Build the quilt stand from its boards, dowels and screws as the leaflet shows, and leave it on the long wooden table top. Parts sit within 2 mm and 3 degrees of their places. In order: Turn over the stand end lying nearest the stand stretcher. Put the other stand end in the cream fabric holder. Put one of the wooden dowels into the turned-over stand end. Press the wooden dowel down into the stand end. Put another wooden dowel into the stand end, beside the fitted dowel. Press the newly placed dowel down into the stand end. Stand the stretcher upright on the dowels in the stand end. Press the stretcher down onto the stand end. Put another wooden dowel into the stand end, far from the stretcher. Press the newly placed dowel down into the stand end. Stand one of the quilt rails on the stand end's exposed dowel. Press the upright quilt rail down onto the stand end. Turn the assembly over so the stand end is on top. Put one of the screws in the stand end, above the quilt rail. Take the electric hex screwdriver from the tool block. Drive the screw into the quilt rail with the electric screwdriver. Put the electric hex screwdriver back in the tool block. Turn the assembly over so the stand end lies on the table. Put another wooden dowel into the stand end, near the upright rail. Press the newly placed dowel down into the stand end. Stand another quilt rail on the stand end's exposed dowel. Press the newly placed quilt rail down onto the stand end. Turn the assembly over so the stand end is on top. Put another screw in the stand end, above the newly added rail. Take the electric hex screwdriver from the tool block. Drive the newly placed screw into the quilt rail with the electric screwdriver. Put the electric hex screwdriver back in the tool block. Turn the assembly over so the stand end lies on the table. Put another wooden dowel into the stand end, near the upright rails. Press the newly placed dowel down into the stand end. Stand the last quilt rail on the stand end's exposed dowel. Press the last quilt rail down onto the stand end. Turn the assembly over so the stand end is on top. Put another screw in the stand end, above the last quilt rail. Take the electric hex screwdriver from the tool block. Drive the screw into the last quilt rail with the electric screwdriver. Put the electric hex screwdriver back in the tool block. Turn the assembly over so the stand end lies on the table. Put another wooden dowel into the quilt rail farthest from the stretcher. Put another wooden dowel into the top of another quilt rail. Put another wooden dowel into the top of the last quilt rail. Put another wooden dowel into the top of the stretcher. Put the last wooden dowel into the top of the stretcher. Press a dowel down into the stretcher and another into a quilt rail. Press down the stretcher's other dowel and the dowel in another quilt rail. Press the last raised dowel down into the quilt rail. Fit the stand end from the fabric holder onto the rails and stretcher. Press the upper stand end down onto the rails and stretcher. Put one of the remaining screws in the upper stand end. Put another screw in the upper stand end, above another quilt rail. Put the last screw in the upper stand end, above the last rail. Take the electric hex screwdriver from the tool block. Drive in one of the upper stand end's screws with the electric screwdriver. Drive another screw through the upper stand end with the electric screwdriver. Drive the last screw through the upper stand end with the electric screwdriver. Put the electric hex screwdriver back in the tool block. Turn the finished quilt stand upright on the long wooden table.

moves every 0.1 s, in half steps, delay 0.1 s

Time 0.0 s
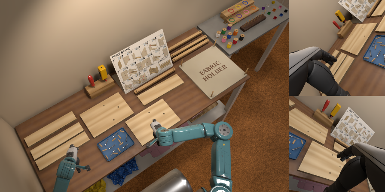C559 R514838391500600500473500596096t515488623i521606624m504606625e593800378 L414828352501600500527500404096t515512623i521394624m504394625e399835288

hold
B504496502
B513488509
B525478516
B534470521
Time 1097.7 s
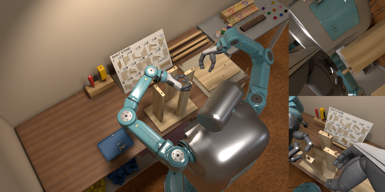C559 R583788467489582444438538569038t515520624i521574625m504573625e660785482 L561793451588518544456497590006t517468607i518438608m506457574e479787390

hold
hold
hold
L489484493t500502500i500498500
L477466484t500507501i499493500
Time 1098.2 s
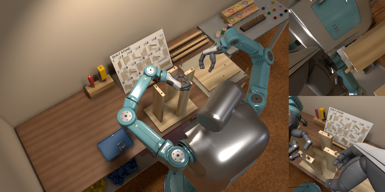C559 R583788467489582444438538569038t515520624i521574625m504573625e660785482 L560793451588518543456497590006t517469607i518438608m506457574e479787389

L464446475t499512500i498488500
L452436470t498514503i497484503
L440442471499496506500t497516510i498483511
L430460478503488512500t498515515i499484517
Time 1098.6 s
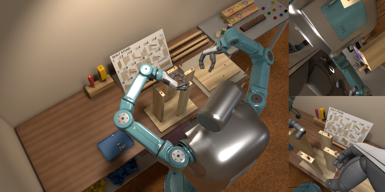C559 R583788467489582444438538569038t515520624i521574625m504573625e660785482 L552782446588518544456497590027t516482609i516423610m506457575e474781382

L419492487506480523500t501511513
L410518494508472529500t502507507e469470435
L406530500507468531500e472470429
L404530500507466533500t500501501e476480430
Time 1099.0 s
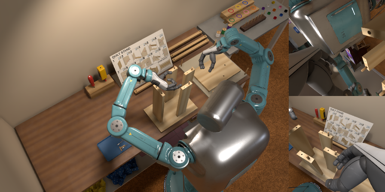C559 R583788467489582444438538569038t515520624i521574625m504573625e660785482 L534781444575530558443485581048t516496624i515409626m506457575e468775369

L400528495505466533500e478484430
L398524493505464531500t499500500
L399522489505464531500
L399518487503464530500
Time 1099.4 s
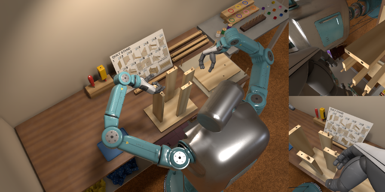C559 R583788467489582444438538569038t515520624i521574625m504573625e660785482 L512788444550541576430467564048t516496624i515410626m506457575e464772355

L399514483504464528500
L403518482502464524500
L415538483494468518500
L429558484485472511500
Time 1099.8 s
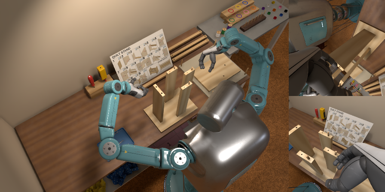C559 R583788467489582444438538569038t515520624i521574625m504573625e660785482 L490792441520546586424452544048t516496624i515410626m506457575e463772343

L443580487476476504500
L453590488472478498500e498514500
L457596482470478495500e498514502
L460596476470478497500e498514500
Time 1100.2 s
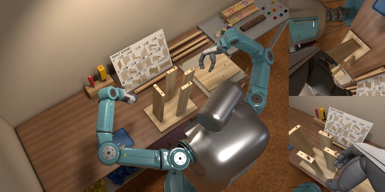C559 R583788467489582444438538569038t515520624i521574625m504573625e660785481 L478809438506561579418458538048t516496624i515410626m506457575e462775342

L462596471470480497500
L463596467470480497500
L465594461470480497500
L468590457472480500500
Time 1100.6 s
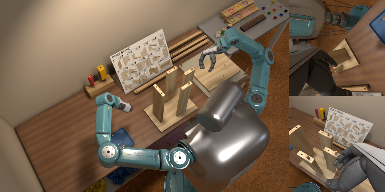C559 R583788467489582444438538569038t515520624i521574625m504573625e661785481 L468833430495578562411469533048t516496624i515410626m506457575e462780342

L468588451472482500500
L470588449472482500500
L473586443470482501500
L473584437470482501500e500510496
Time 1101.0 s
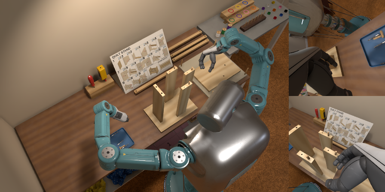C559 R583788467489582444438538569038t515520624i521574625m504573625e661785481 L463849420489588546407475527048t516496624i515410626m506457575e461784341

L476580434470484501500e500510496
L478576432472484504500
L480574428470484503500
L480568426472484504500
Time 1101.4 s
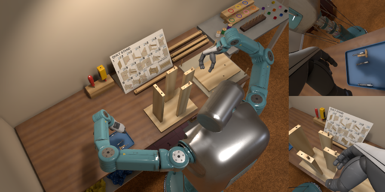C559 R583788467489582444438538569038t515520624i521574625m504573625e660785482 L457867405483595525405478520048t516496624i515410626m506457575e461788340

L484558432474488502500
L487548443480490502500
L491534459486492503500
L494522473490494501500
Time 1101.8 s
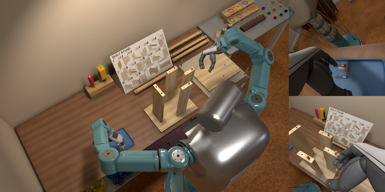C559 R583788467489582444438538569038t515520624i521574625m504573625e660785482 L454878391480598506403480516048t516496624i515410626m506457575e461791339

L497510488
hold
hold
L500508504500502502500
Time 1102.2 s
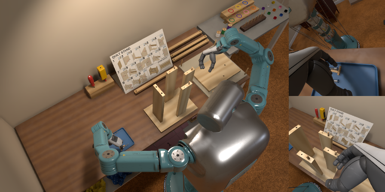C559 R583788467489582444438538569038t515520624i521574625m504573625e660785482 L453880388480598503403480515048t516496624i515410626m506457575e461791339

L499516506
L499518506
L500514504
L502512502
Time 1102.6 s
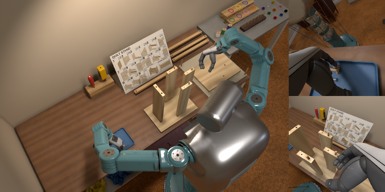C559 R583788467489582444438538569038t515520624i521574625m504573625e660785482 L453884390480598503403479515048t516496624i515410626m506457575e461793341

L500510500
L494506501
L488502503
L482500502
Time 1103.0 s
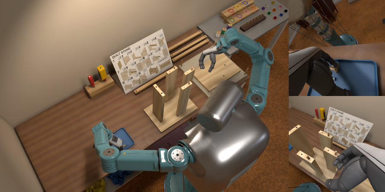C559 R583788467489582444438538569038t515520624i521574625m504573625e660785482 L452885390480598503403479515048t516496624i515410626m506457575e462794342

L476500504
L474500504
L474500504
L474500504
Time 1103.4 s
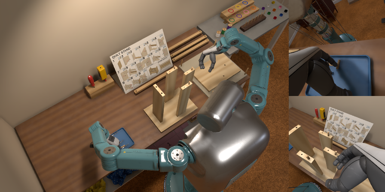C559 R583788467489582444438538569038t515520624i521574625m504573625e660785482 L447885390480598503403479515048t516496624i515410626m506457575e462795345

L473500506
L474500504500502502500
L474500504
L474500504
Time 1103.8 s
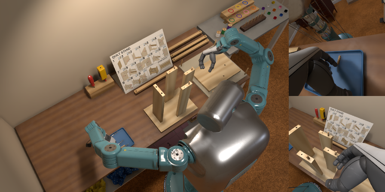C559 R583788467489582444438538569038t515520624i521574625m504573625e660785482 L441885391479598503404479516048t516496624i515410626m506457575e462797349

L476498504
L486496503
L494492501
L500482500
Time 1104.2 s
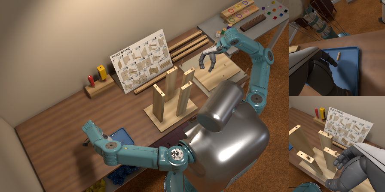C559 R583788467489582444438538569038t515520624i521574625m504573625e660785482 L438884392479598503404479516048t516496624i515410626m506457575e463797351

L502472498
L504464498
L504464500
L502476500
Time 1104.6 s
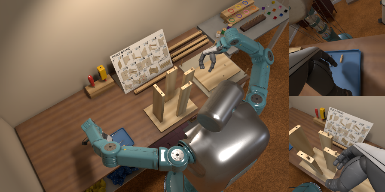C559 R583788467489582444438538569038t515520624i521574625m504573625e660785482 L439877392479598503404479516048t516496624i515410626m506457575e462793348

hold
hold
hold
L506504499500490496500t500498497i500503495
L510508495501480494500t500493490i500509486
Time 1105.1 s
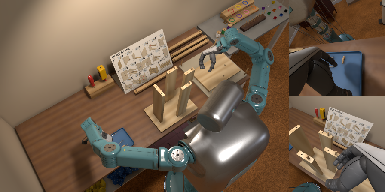C559 R583788467489582444438538569038t515520624i521574625m504573625e660785482 L439877392480598503403480514046t516495624i515411625m506457575e462793347

L517512491503472492500t500489483i501511482
L521516490503464490500t500491485i501509487
L525520490503458486500t500490491i501510494
L527520488503454486500t501490497i501510499e499508468
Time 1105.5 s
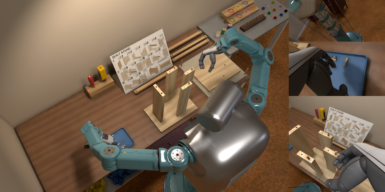C559 R583788467489582444438538569038t515520624i521574625m504573625e660785482 L443879390485599500401485493029t516484608i516424608m506457575e462795342

L527520488503454486500t501488499i501512500e501504462
L527520486503454486500t501491500i500505500e501506460
L525518488503460486500i501505500
L519514490503468490500t501497500
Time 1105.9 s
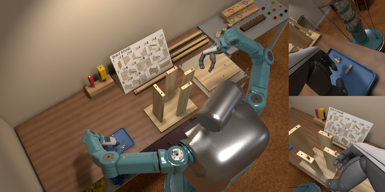C559 R583788467489582444438538569038t515520624i521574625m504573625e660785482 L449884387495600499408495461011t517472606i517435608m506457575e462796334

L513510493503478494500t500503499i501503499m500500499
L508508497502484496500t501495497i502510496m500500498
L504504498t500499500i500501500m500499500
L502502500500498498500t500497501
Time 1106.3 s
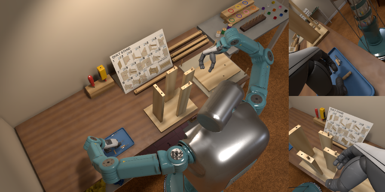C559 R583788467489582444438538569038t515520624i521574625m504573625e660785482 L451886386500600500415500447005t518469605i519442606m506457573e463797330

Lt500496499i500502500m500500499
Lt500500501i499498501m500500501
hold
L500506500t500502501m500500501
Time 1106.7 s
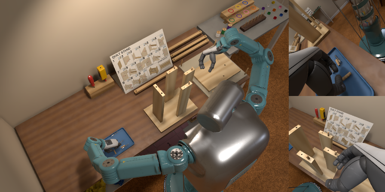C559 R583788467489582444438538569038t515520624i521574625m504573625e660785482 L452886386500600500415500447005t518467606i518439607m507456574e463797330

L500520500502502502500
L500530500
L500532500500502500500
L498526500500502500500
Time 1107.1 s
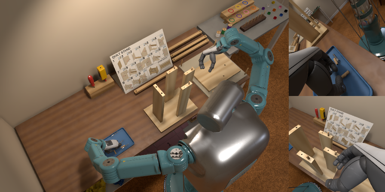C559 R583788467489582444438538569038t515520624i521574625m504573625e660785482 L452891386500600501415500448006t518468606i518438608m507456575e463800333

L500518500
L500510500
hold
hold
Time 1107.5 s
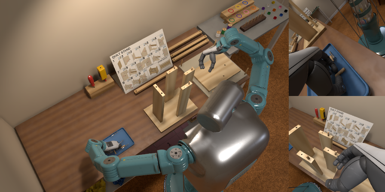C559 R583788467489582444438538569038t515520624i521574625m504573625e660785482 L452893386500600501414500448006t518468606i518438608m507456575e463801334

hold
hold
L500502500
hold
L500504500
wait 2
Lt500497500i500502501
Lt500495500i500504501
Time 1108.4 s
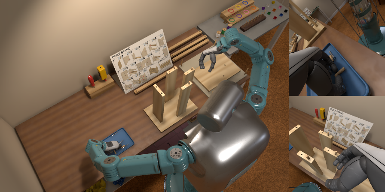C559 R583788467489582444438538569038t515520624i521574625m504573625e660785482 L452894387500600501414500448005t518467606i518438607m507456574e463801334

hold
Li501505500
Li501505500
Lt500499500i501505500
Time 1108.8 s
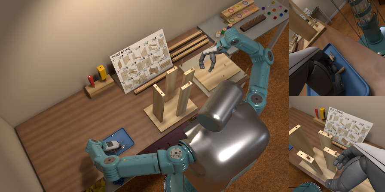C559 R583788467489582444438538569038t515520624i521574625m504573625e660785482 L452894387500600501414500448000t518463607i519444608m507456574e463801334

L498502498t500502499i499500500
Lt501500498i500501499m500500498
Lt500499498m500500497
Lt500497499i500503499m500500497
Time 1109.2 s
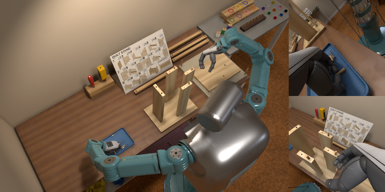C559 R583788467489582444438538569038t515520624i521574625m504573625e660785482 L451894386500600501414500448000t518464605i519445607m507456573e463801334

Lm500500497
Lm500500497
Lm500500497
Li500503499m500500497
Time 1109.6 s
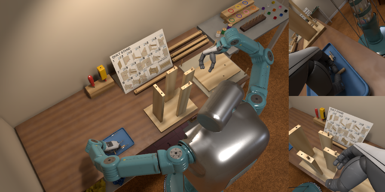C559 R583788467489582444438538569038t515520624i521574625m504573625e660785482 L452894386500600501414500448000t518464606i519445607m507456569e463801334

L500500500t501495498i501505498m500500497
L500496500
L500490500t500494498i501506497
L500484500t500493497i501507496
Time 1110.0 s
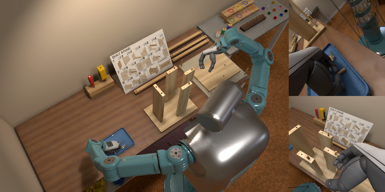C559 R583788467489582444438538569038t515520624i521574625m504573625e660785482 L451893386500600501414500448000t518463606i519446608m507456566e463801334

L500480500
L500478500t501492496i502508495
L500476500
L500476500t501491496i502510494m500499499
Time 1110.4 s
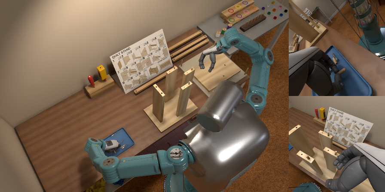C559 R583788467489582444438538569038t515520624i521574625m504573625e660785482 L451888386500600501414500448000t518462606i520446608m507456566e463798331

L500480500
L500490500
Lt501490495i501511493m500500498
hold
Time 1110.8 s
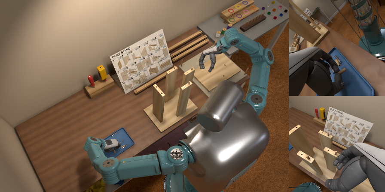C559 R583788467489582444438538569038t515520624i521574625m504573625e660785482 L451886386500600501414500448000t518462606i520446608m507455565e463797330

hold
R492482501497500506500 L511484509506506501500
R480462504495500510500 L522466520514512499500
R469440507491500513500 L535448531522518498500
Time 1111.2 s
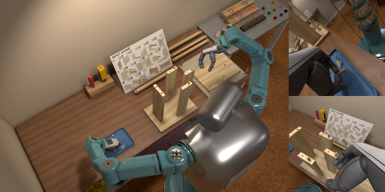C559 R581784468486581443437537568038t515520624i521574625m504573625e658784482 L454882389500600505412502452000t518462606i519446608m507455564e463796329

R461428511489500517500 L545436540528522496500
R455424512488500521500 L552424547534526497500
R451438512488500525500 L556420549537528495500
R447494512486500527500 L556418549539530495500
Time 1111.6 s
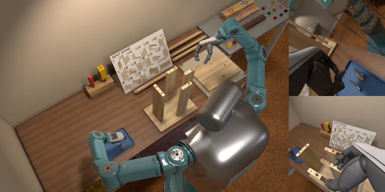C559 R571769470475573436432534565038t515520624i521574625m504573625e649781484 L464867398505596528405513470000t518462606i519446608m507455563e463793324

R447554513484500525500 L558418551539530495500
R455578514486500521500 L558418553538530497500
R463568511490500519500 L556418553536530497500e497486512
R473550506493500513500 L556418551537530495500e494486522
